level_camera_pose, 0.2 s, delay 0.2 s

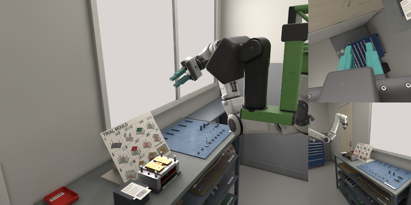R 80 191 1029, -80 48 -35, 45 88 19, 24. Base. Camera 717, -2 26 96, 100 6 0
R520548507420548465545588519024 B500500500

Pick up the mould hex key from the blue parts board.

R536566509459582460568556546024
